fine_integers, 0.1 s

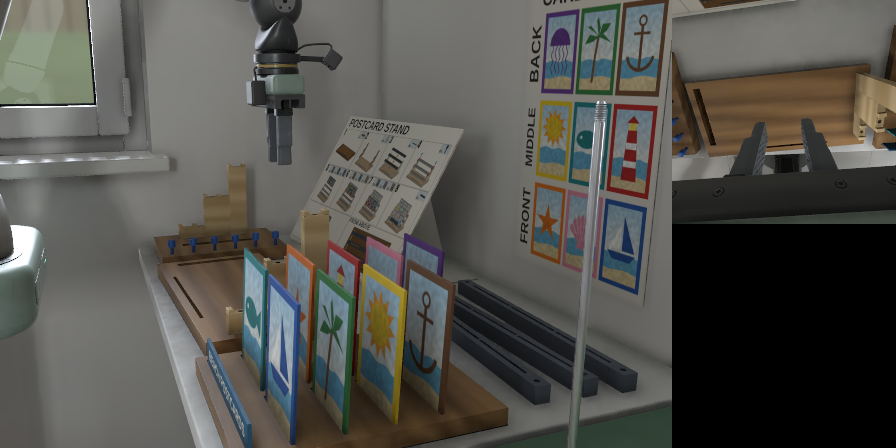R 494 -6 231, 0 -1 -100, 4 -100 1, 34. Base. Camera 223 -973 348, 34 91 -22, 94 -35 0
49426,-627,23122,31354,672,69,3375,0,0,0

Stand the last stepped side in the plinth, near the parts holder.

49614,4670,23267,31366,571,69,3375,0,1,0
